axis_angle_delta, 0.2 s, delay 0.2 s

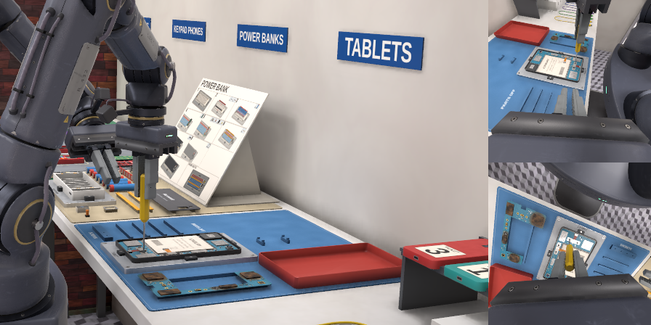R 330 5 982, 0 0 -100, -47 88 0, 15. L 315 187 973, 15 -77 -63, -98 -18 -1, 9. Base. Camera -86 -1355 1301, 40 90 -18, 92 -40 4

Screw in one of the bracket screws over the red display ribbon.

right position: 0.0 0.0 -0.3; rotation: 0.00 0.00 -1.00 55.5; gripper: 0.0
left position: 0.0 0.0 0.0; gripper: 1.0
base: 0.0 0.0 0.0
